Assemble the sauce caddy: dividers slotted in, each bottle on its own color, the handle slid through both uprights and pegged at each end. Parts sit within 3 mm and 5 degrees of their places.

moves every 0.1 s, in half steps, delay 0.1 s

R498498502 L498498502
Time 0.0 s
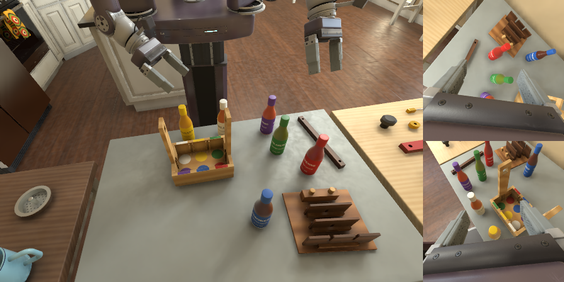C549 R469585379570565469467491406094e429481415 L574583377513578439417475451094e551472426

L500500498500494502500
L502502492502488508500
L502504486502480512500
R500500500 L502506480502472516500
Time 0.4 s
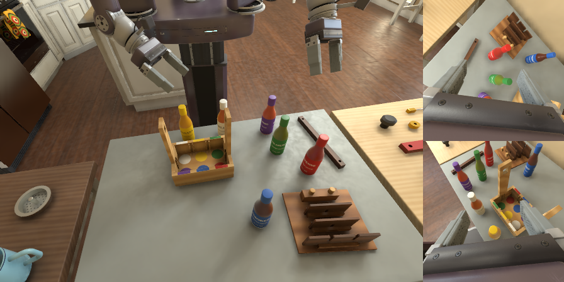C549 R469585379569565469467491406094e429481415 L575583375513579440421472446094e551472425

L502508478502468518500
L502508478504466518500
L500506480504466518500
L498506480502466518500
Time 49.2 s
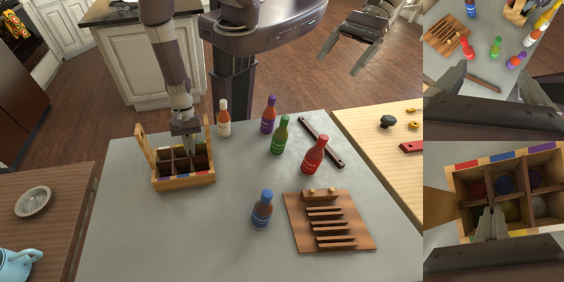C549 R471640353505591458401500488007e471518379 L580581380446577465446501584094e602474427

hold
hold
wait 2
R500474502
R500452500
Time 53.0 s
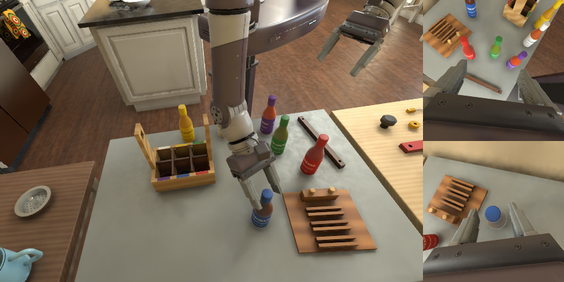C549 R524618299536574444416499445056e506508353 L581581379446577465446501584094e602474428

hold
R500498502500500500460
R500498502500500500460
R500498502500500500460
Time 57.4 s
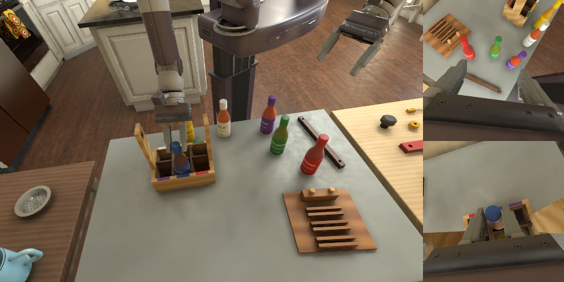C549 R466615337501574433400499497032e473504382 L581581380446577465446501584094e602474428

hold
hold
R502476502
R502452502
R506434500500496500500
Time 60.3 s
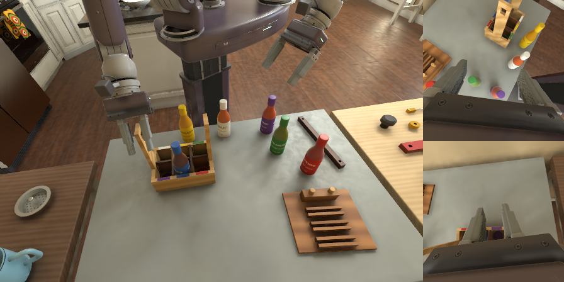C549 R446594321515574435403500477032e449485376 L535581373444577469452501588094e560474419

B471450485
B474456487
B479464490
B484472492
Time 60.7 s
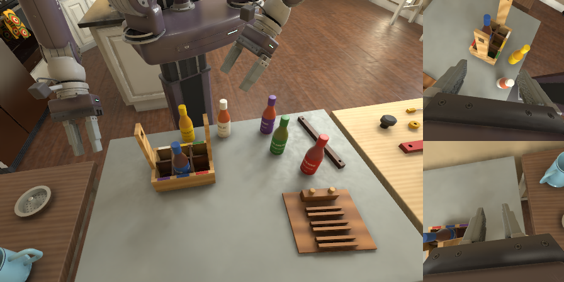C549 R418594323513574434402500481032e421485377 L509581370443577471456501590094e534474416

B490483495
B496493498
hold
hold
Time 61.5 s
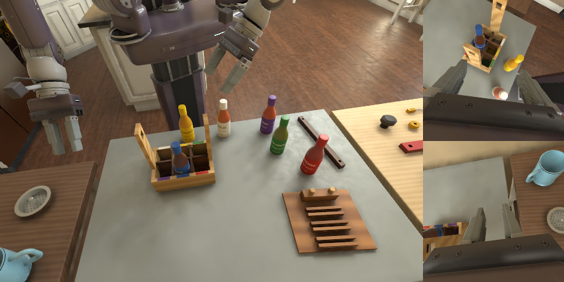C549 R405594324511574434401499483032e410485378 L497581369442577472458501591094e524474414

hold
hold
L522500516500496500500
L540502529500490500500
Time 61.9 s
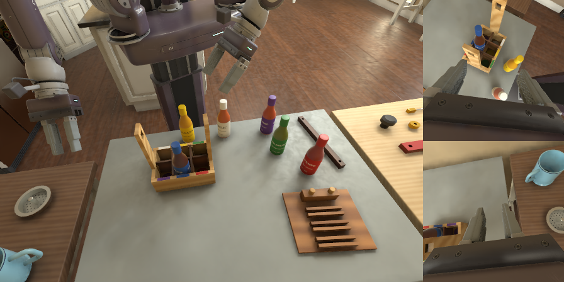C549 R404594324511574434401500483032e410485378 L496581369442577472458501591094e524474414

L561506543500482502500
L577508553498478502462
L585510557498474502500
L589514559500470500500
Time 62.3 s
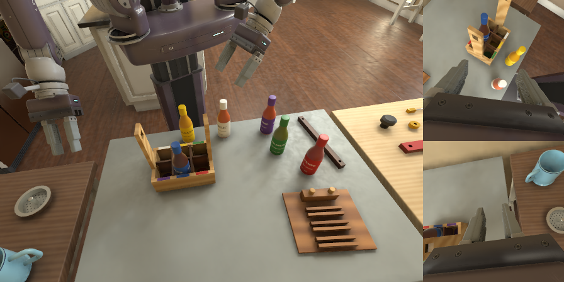C549 R404594324511574434402500483032e410485378 L508582377445576465447501585074e531474420

L589518557500468500500
L587520553500468500500
L587526553500468502500
L589532551500468500500
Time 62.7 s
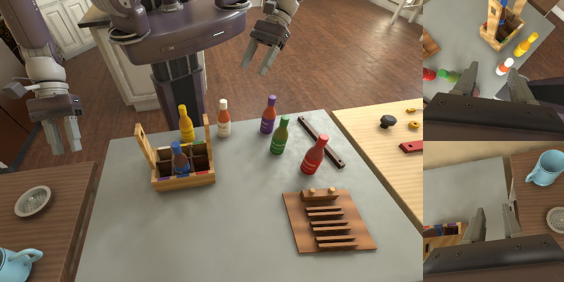C549 R404594324511574434402500483032e410485378 L526585389453575453430501571056e542475429

L587542545500470500500
L579550535500472500500
L556558517500476500500
L534560497500482498500
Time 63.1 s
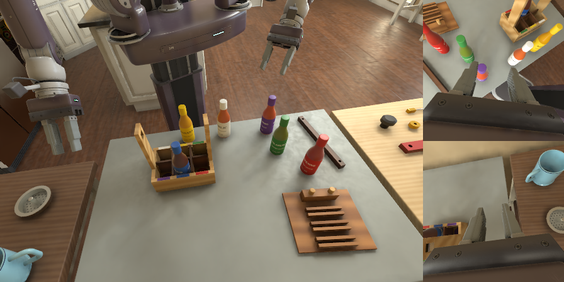C549 R404594324511574434402500483032e410485378 L542592398462574444417500556056e556483436

L512554486502488498500
L498542480502492498500
L494524488
L498508496
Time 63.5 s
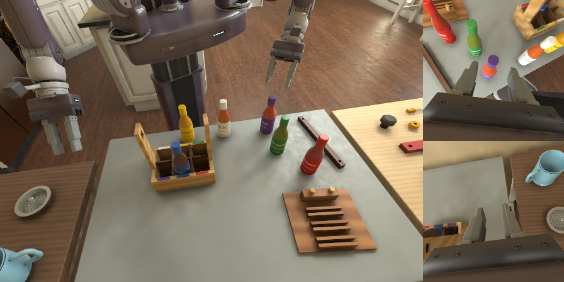C549 R404594324511574434401499483032e410485378 L548604397469574440411500546056e562494434

hold
hold
hold
hold
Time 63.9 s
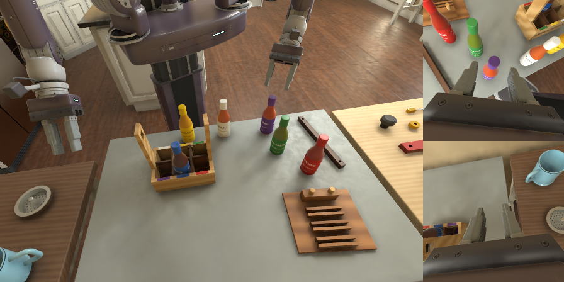C549 R404594324511574434401499483032e410485378 L548606395470574440411501545056e561495433

L494512494
L490526484
L486538476
L486542472
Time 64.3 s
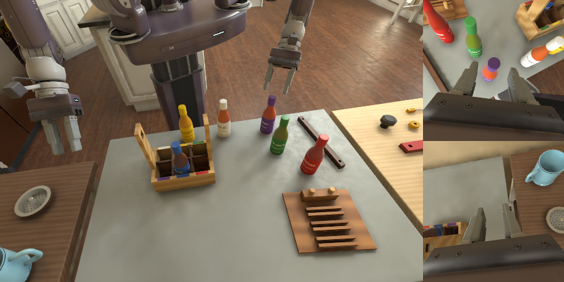C549 R404594324511574434401499483032e410485378 L547610393470574440411501545056e561498431

L486538476
L490528482
L494514492
hold
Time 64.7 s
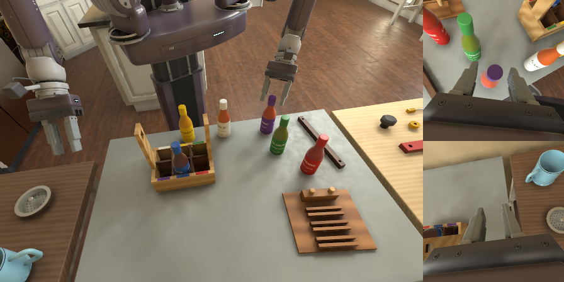C549 R404594324511574434401499483032e410485378 L544618388470574440411500545056e561506424

L500498502
L500498502500500500460
L500500500500500500460
L500500500500500500460
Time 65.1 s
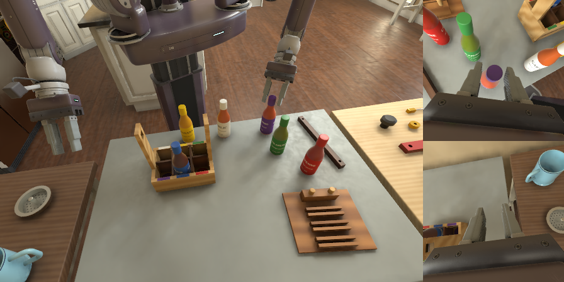C549 R404594324511574434401499483032e410485378 L544618388470574440411501545042e560506424

L500500502498500500490
L500500502498500500490
L500500500500500500490
hold
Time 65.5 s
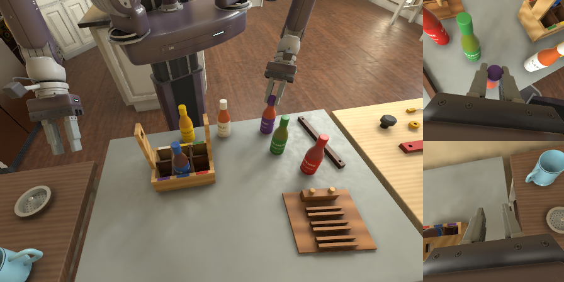C549 R404594324511574434401499483032e410485378 L544618388470574440411501545025e561506424

hold
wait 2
L500482502
L500460502
L502432500
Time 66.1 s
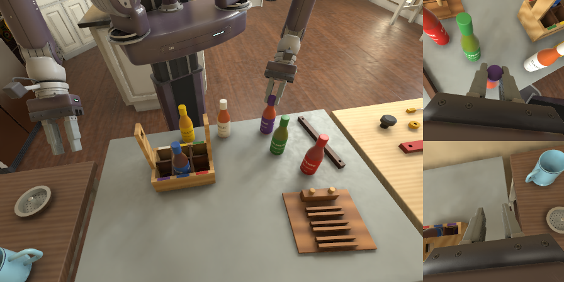C549 R404594324511574434401499483032e410485378 L544617388470574440411500545025e560505424

L500412500
L498400502
L492398502498504500500
L474402500498508502500
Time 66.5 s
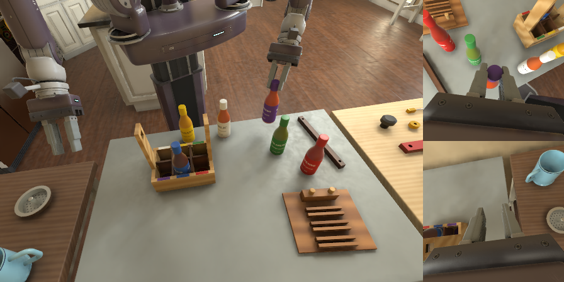C549 R404594324511574434401499483032e410485378 L544600388470575440411500545025e554489429

L454408499498512502500
L436416499498516500500
L422420497498518500500
L414426495498520500500
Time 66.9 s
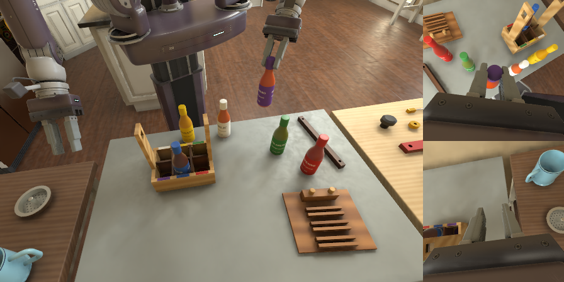C549 R404594324511574434401499483032e410485378 L535581388466575443414500552025e540472435

L410432494498520502500
L408440490498520502500
L406446486498522502500
L404452480498522502500
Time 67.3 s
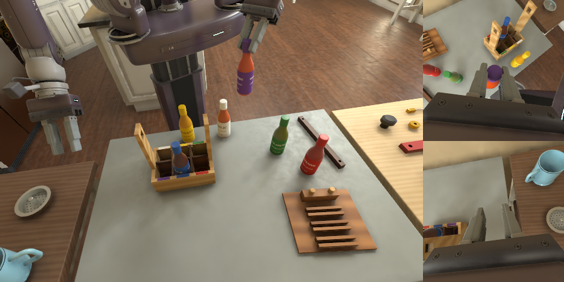C549 R404594324511574434401499483032e410485378 L516567386458575448422500563025e524462442

L404460474498522502500
L401468464498524502500
L403478458498524502500
L405492450498522500500
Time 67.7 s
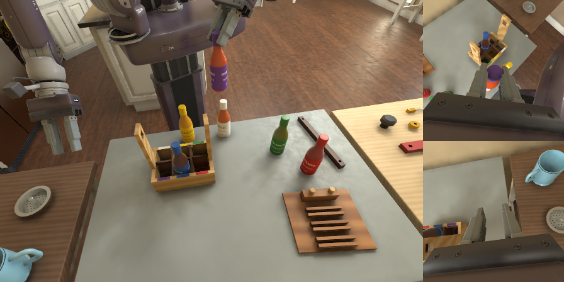C549 R404594324511574434401499483032e410485378 L495559380450574455433500575025e517459445

L409502444498522500500
L417514437498522502500
L423524435500522502500
L431534433500522502500
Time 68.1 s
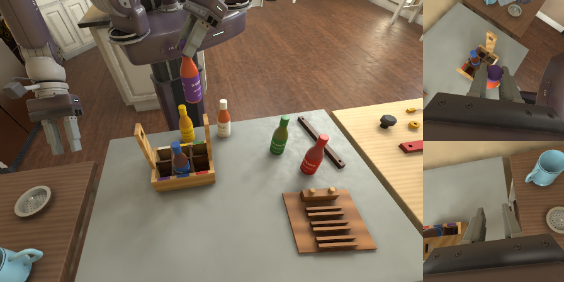C549 R404594324511574434401499483032e410485378 L476560368444574464446501584025e513462431

L437542431498520502500
L445550429498520500500
L449556431498518500500
L453562433498518500500
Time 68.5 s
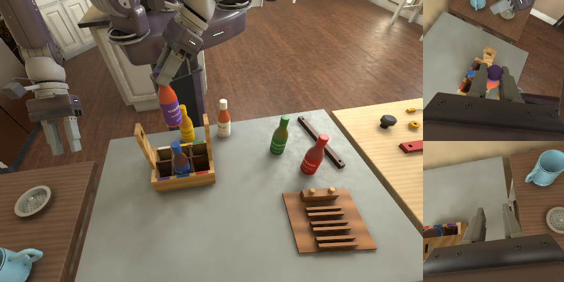C549 R404594324511574434401499483032e410485378 L462569353439574473460500592025e506473411

L459568437498516502500
L467576445498514500500
L473578456500512500500
L486570476500508500500
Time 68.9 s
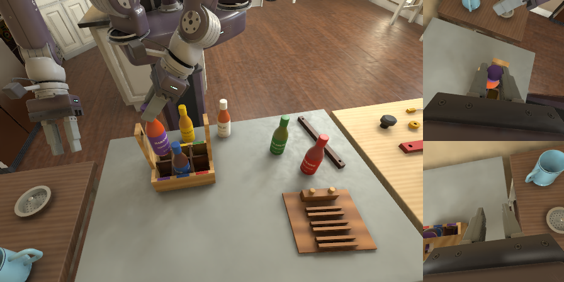C549 R404594323511574434401499483032e410485378 L453584339436574481472501596025e501490395

L496554492498504500500
L502530502498502500500
hold
hold
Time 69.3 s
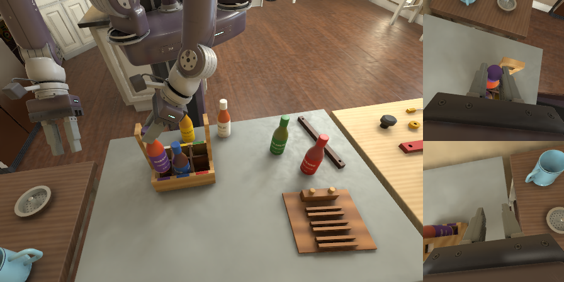C549 R404594323511574434401500483032e410485378 L451596336435574483476501597025e499500389

hold
hold
hold
L500496504
L502494506
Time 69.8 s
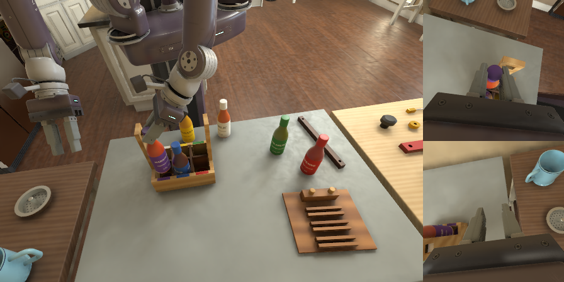C549 R404594323511574434401500483032e410485378 L451596336435574484476501597025e499501389

hold
hold
hold
L498508504
L496520506
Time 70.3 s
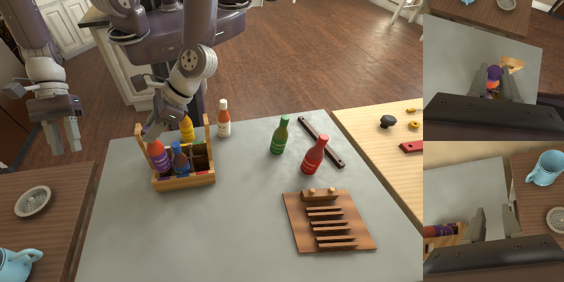C549 R404594323511574434401500483032e410485378 L451596336435574484476501597025e499500389

L498530506
L500536504
L502548504
L502554502
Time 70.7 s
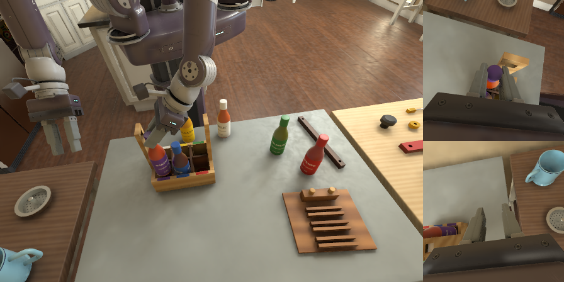C549 R404594323511574434401500483032e410485378 L450603336435574484476501597025e498505387

L502550504
L502536504
L502518504
L502506504500500500510
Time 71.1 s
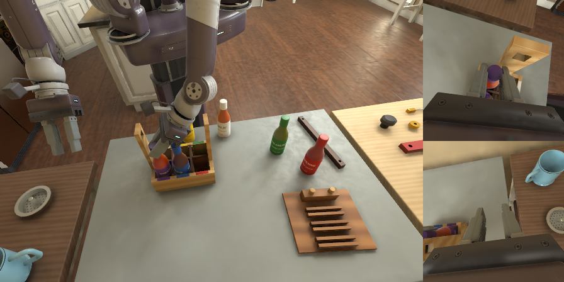C549 R404594323511574434401500483032e410485378 L450613336435574484477501597025e498514385

L500498502500500500507
hold
hold
hold
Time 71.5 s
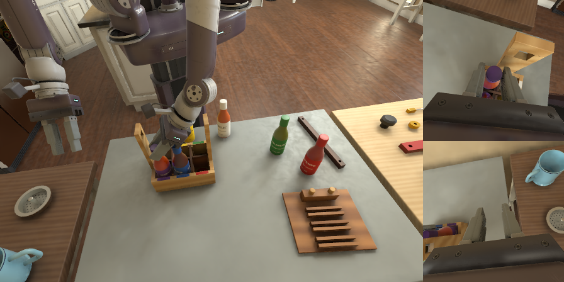C549 R404594324511574434401500483032e410485378 L450614336435574484476501597032e498515384

hold
L502498504
L510490506
L522474508
L534462515
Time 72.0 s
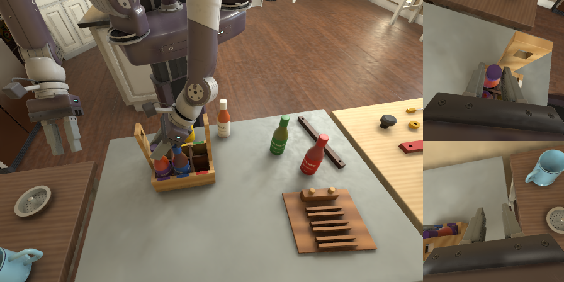C549 R404594323511574434401500483032e410485378 L452613337435574484476501597032e498514384

L540456525
L545458543500500500524
L547462565
L547468583500498500500
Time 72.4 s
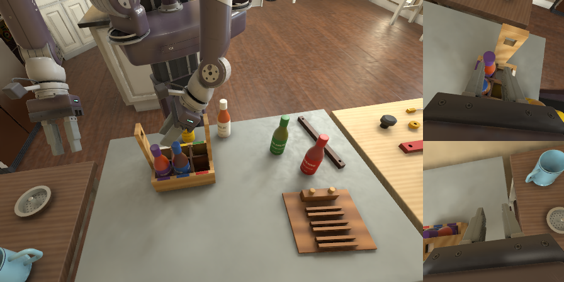C549 R404594323511574434402500483032e410485378 L460605343435574483476501597049e503504388

Re500500502 L546476593e527448532
L544482597
L540486597502500500500
L536494599
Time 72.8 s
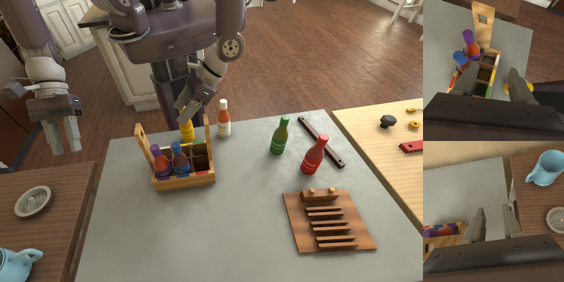C549 R404594324511574434402500483032e410485378 L470600362435574481474502597056e509493395

L532500601
L522508592502500502500
L511518572
L497526548500500500500
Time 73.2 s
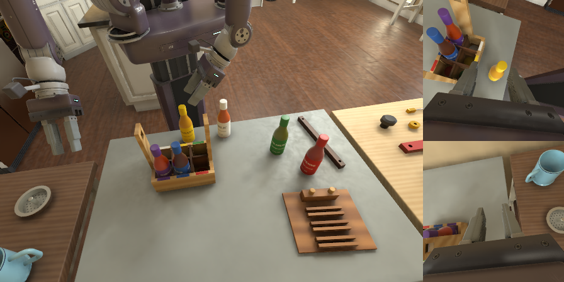C549 R404594324511574434402500483032e410485378 L475600379435574481473501596056e514490402

L486528520
L486522506
L494510502
L500502502
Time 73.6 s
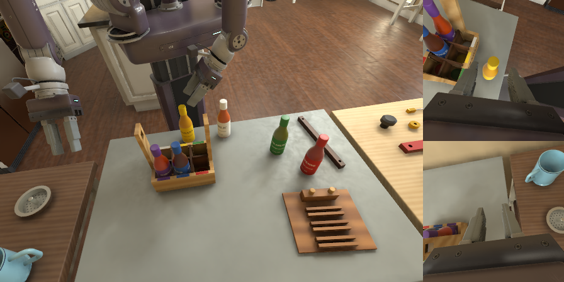C549 R404594324511574434401500483032e410485378 L473606385435574481473501596056e512494402

hold
hold
L492512500
L482526496
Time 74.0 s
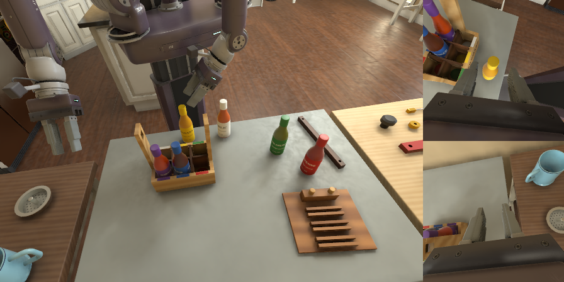C549 R404594324511574434401500483032e410485378 L473606385435574481473501596056e511495402

L474538494
L470544493
L474540494
L482528496
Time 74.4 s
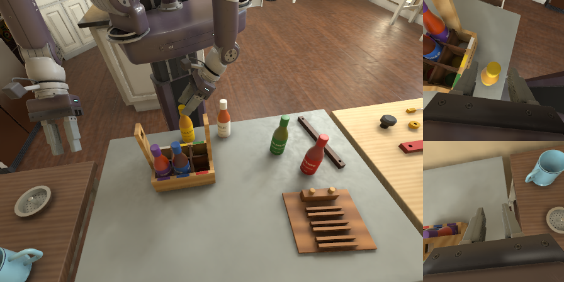C549 R404594324511574434401500483032e410485378 L467615383435574482474501596056e506502399

L492514500
L498504502500500500500
hold
L502498502500500500460
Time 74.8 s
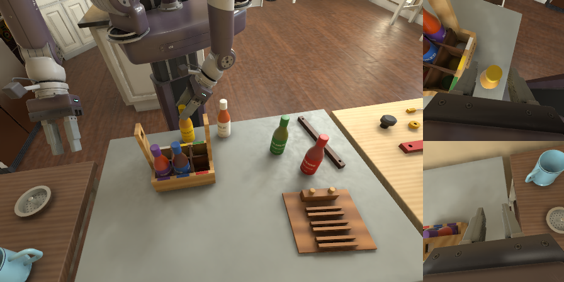C549 R404594324511574434401500483032e410485378 L465618383435574482474501596056e504506397

L502498502500500500460
L502498502500500500460
L502498502500500500475
hold
hold
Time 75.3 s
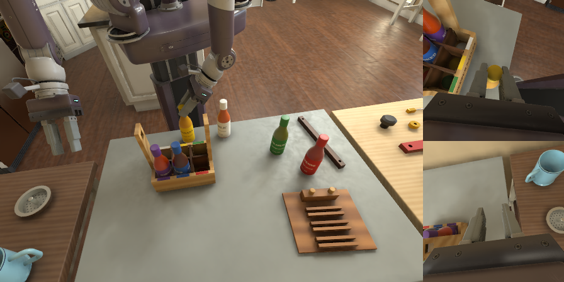C549 R404594324511574434401500483032e410485378 L465618383435574482474501596025e504506397

L502476502500498500500
L502452498500494500500
L500428486500486500500
L498414472498480502500
L497410454498474502500
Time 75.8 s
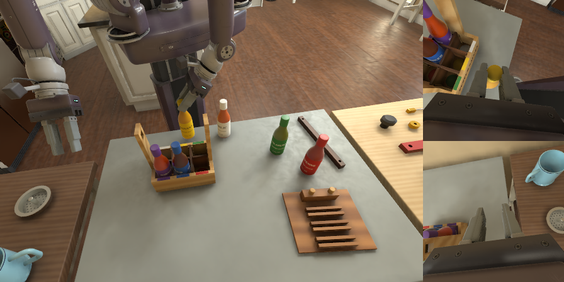C549 R404594323511574434401500483032e410485378 L465609381437574479468500595025e504498401

L497414440498468502500
L497424428498466500500
L497436422498468500500
L497456424500472502500
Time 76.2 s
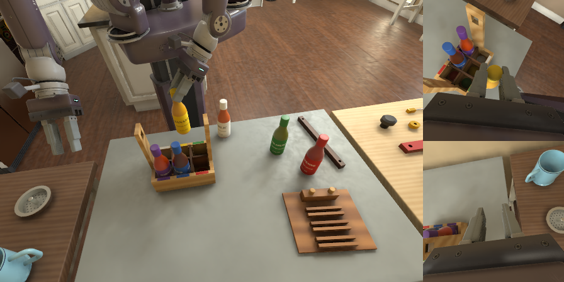C549 R404594324511574434401500483032e410485378 L465592369443574465449501586025e503483410

L497478430498476502500
L499512448498482500500
L501536466498486500500
L502546486500490500500
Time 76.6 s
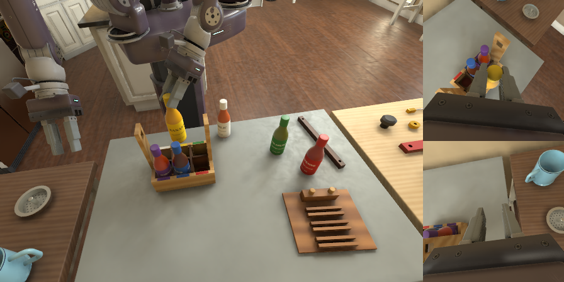C549 R404594324511574434401500483032e410485378 L464588355450574456434501575025e501482409

L502542498500494500500
L502526504
hold
hold
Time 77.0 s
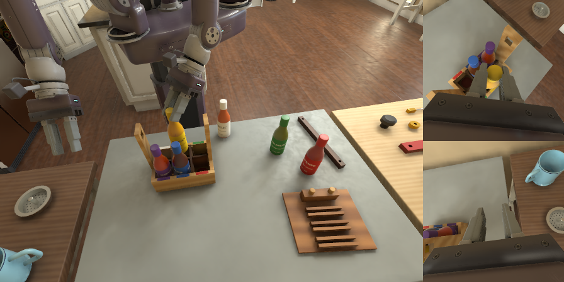C549 R404594324511574434401500483032e410485378 L464596352452574453431501572025e499490405

hold
L502508504
L502520504
L502532504
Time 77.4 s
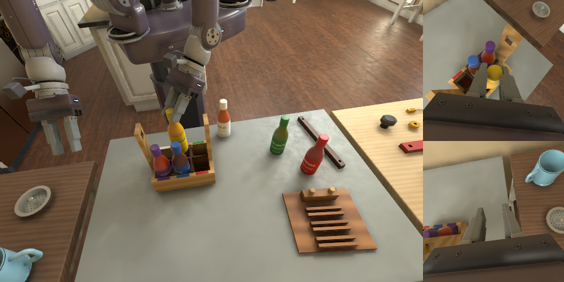C549 R404594324511574434401500483032e410485378 L464597352452574453431501572025e499490404

L502540502
L502548504
L502552504
L502548504
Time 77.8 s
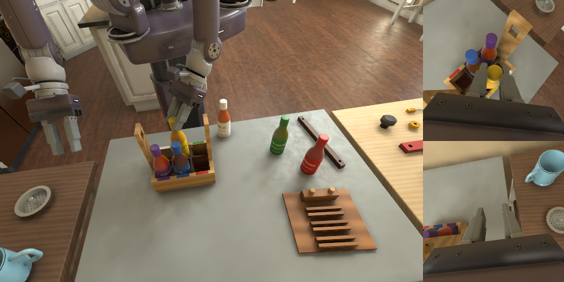C549 R404594324511574434401500483032e410485378 L464606352452574453431501572025e498498401

L502538504
L502520502
L500506502500500500510
L500500504500500500507
